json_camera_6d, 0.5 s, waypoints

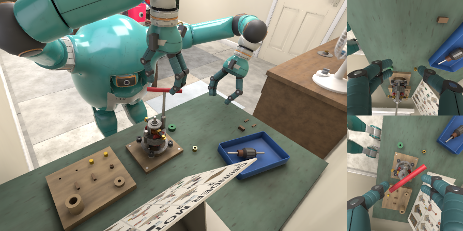R -28 -88 516, -5 76 64, 83 40 -40, 62, tips 0 -40 146, 12 39 147, -12 39 146. L 172 -71 712, -38 85 37, 64 53 -56, 49, tips 0 34 146, 12 -33 147, -12 -33 147. Base. Camera 526, 7 -76 -65
{"right": {"position": [-0.028, -0.088, 0.516], "rotation": [0.560, -0.511, 0.652, 0.827, 0.396, -0.399], "gripper": 0.062, "thumb": [0.000, -0.040, 0.146], "index": [0.012, 0.039, 0.147], "middle": [-0.012, 0.039, 0.146]}, "left": {"position": [0.172, -0.071, 0.712], "rotation": [0.671, -0.017, 0.741, 0.635, 0.529, -0.563], "gripper": 0.049, "thumb": [0.000, 0.034, 0.146], "index": [0.012, -0.033, 0.147], "middle": [-0.012, -0.033, 0.147]}, "base": [0.000, 0.000, 0.000]}

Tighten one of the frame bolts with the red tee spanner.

{"right": {"position": [-0.030, -0.091, 0.517], "rotation": [-0.417, -0.609, 0.675, 0.907, -0.230, 0.353], "gripper": 0.062, "thumb": [0.000, -0.040, 0.146], "index": [0.012, 0.039, 0.147], "middle": [-0.012, 0.040, 0.147]}, "left": {"position": [0.172, -0.071, 0.711], "rotation": [0.671, -0.017, 0.741, 0.635, 0.529, -0.563], "gripper": 0.050, "thumb": [0.000, 0.034, 0.146], "index": [0.012, -0.033, 0.147], "middle": [-0.012, -0.033, 0.147]}, "base": [0.001, -0.001, 0.000]}
